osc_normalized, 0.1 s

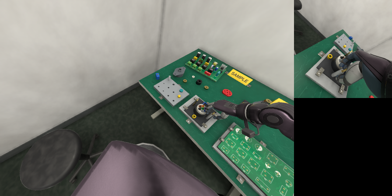R 430 -138 817, 4 1 -100, 39 92 3, 24, tips 13 21 104, 20 58 105, 6 58 105, -8 34 53, -18 33 47. Base. Camera 111 33 1255, 47 28 -84, 51 -86 0

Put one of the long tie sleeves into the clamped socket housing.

[0.003, 0.007, 0.037, 0.000, 0.000, 0.000, 0.40, 0.000, 0.000, 0.000, 0.000, 0.000, 0.000, 0.000, 0.000, 0.000, 0.000, 0.000, 0.000, 0.000, 0.000, 0.000, 0.000, 0.000, 0.000]
